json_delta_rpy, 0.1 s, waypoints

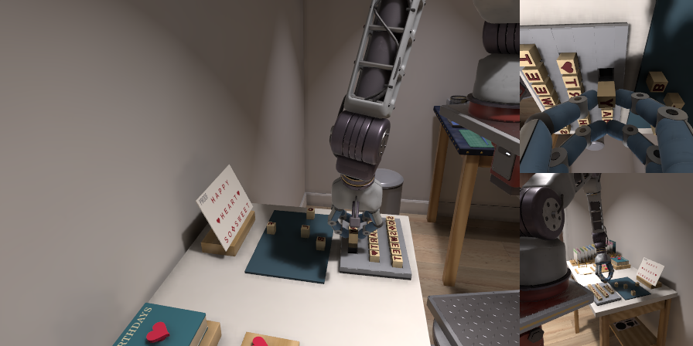R 608 205 70, -10 -39 -92, 97 -26 0, 13, tips 18 -14 146, 18 15 146, -18 6 144, -18 -6 144. Base. Camera 800 862 491, 0 -92 -40, -100 3 -6

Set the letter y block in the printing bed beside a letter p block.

{"arm": {"position": {"x": 0.0, "y": -0.1, "z": -2.4}, "rotation": {"roll": 0.1, "pitch": 0.0, "yaw": -0.2}, "grip": 0.01, "thumb": {"thumb_x": 0.0, "thumb_y": 9.8, "thumb_z": -3.9}, "index": {"index_x": 0.0, "index_y": -13.8, "index_z": -5.0}, "middle": {"middle_x": 0.0, "middle_y": -5.9, "middle_z": -3.2}, "ring": {"ring_x": 0.0, "ring_y": 5.9, "ring_z": -3.2}}, "base": {"forward": -0.1, "left": 0.0, "turn_left": 0.0}}
